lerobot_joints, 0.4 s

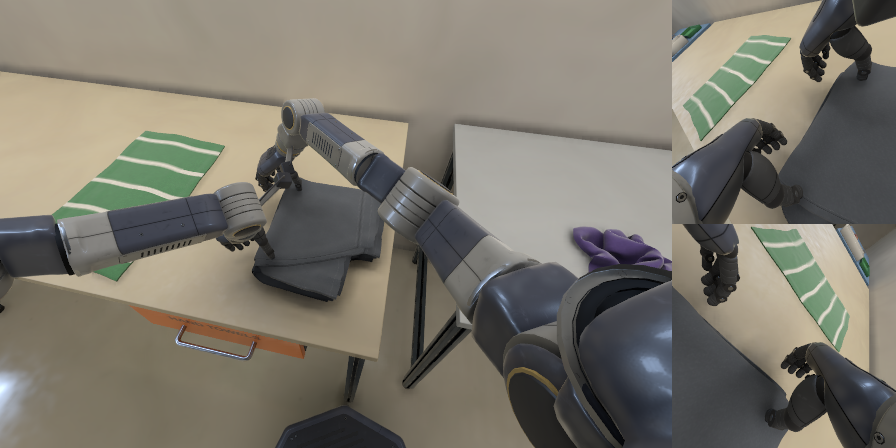R joints 2 70 -50 26 62 -64 -54, 688 -69 860, 6 -23 -97, 42 89 -19, 64, tips 15 7 124, 21 87 126, 4 87 126, -12 87 122, -26 83 111. L joints 14 84 -108 84 57 -72 115, 525 22 860, -9 -22 -97, -85 -49 18, 64, tips 15 -7 124, 21 -86 125, 4 -86 125, -13 -87 122, -28 -88 109. Torso joints 582. Base. Head -18 52. Camera 107 -23 1436, 58 -19 -79, -31 -95 0
{"right_j1.pos": 1.8, "right_j2.pos": 69.8, "right_j3.pos": -50.2, "right_j4.pos": 26.0, "right_j5.pos": 61.8, "right_j6.pos": -64.1, "right_j7.pos": -54.3, "right_grip.pos": 67, "right_thumb_x.pos": 15.1, "right_thumb_y.pos": 7.4, "right_thumb_z.pos": 124.3, "right_index_x.pos": 21.0, "right_index_y.pos": 86.6, "right_index_z.pos": 125.5, "right_middle_x.pos": 4.1, "right_middle_y.pos": 86.8, "right_middle_z.pos": 125.5, "right_ring_x.pos": -12.3, "right_ring_y.pos": 86.7, "right_ring_z.pos": 121.7, "right_little_x.pos": -25.8, "right_little_y.pos": 82.8, "right_little_z.pos": 110.8, "left_j1.pos": 13.8, "left_j2.pos": 83.9, "left_j3.pos": -108.2, "left_j4.pos": 84.1, "left_j5.pos": 56.6, "left_j6.pos": -72.5, "left_j7.pos": 114.9, "left_grip.pos": 67, "left_thumb_x.pos": 15.1, "left_thumb_y.pos": -7.3, "left_thumb_z.pos": 124.1, "left_index_x.pos": 21.1, "left_index_y.pos": -86.2, "left_index_z.pos": 125.2, "left_middle_x.pos": 4.0, "left_middle_y.pos": -86.3, "left_middle_z.pos": 125.4, "left_ring_x.pos": -12.6, "left_ring_y.pos": -86.5, "left_ring_z.pos": 121.7, "left_little_x.pos": -27.9, "left_little_y.pos": -88.2, "left_little_z.pos": 109.2, "t1.pos": 581.8, "forward.pos": 0.0, "left.pos": 0.0, "turn_left.pos": 0.0, "pan.pos": -17.9, "tilt.pos": 52.0}

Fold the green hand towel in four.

{"right_j1.pos": 1.1, "right_j2.pos": 70.1, "right_j3.pos": -50.1, "right_j4.pos": 25.3, "right_j5.pos": 61.6, "right_j6.pos": -63.3, "right_j7.pos": -53.9, "right_grip.pos": 67, "right_thumb_x.pos": 15.2, "right_thumb_y.pos": 7.4, "right_thumb_z.pos": 124.3, "right_index_x.pos": 21.1, "right_index_y.pos": 86.8, "right_index_z.pos": 125.5, "right_middle_x.pos": 4.1, "right_middle_y.pos": 86.8, "right_middle_z.pos": 125.6, "right_ring_x.pos": -12.9, "right_ring_y.pos": 86.5, "right_ring_z.pos": 121.6, "right_little_x.pos": -26.6, "right_little_y.pos": 86.4, "right_little_z.pos": 109.5, "left_j1.pos": 14.3, "left_j2.pos": 84.1, "left_j3.pos": -108.5, "left_j4.pos": 84.6, "left_j5.pos": 55.8, "left_j6.pos": -72.6, "left_j7.pos": 115.3, "left_grip.pos": 67, "left_thumb_x.pos": 14.7, "left_thumb_y.pos": -6.6, "left_thumb_z.pos": 124.7, "left_index_x.pos": 21.1, "left_index_y.pos": -86.1, "left_index_z.pos": 125.2, "left_middle_x.pos": 3.6, "left_middle_y.pos": -85.7, "left_middle_z.pos": 124.9, "left_ring_x.pos": -12.2, "left_ring_y.pos": -86.9, "left_ring_z.pos": 121.2, "left_little_x.pos": -27.9, "left_little_y.pos": -88.4, "left_little_z.pos": 109.1, "t1.pos": 581.8, "forward.pos": 0.1, "left.pos": -0.1, "turn_left.pos": 0.0, "pan.pos": -17.9, "tilt.pos": 52.0}
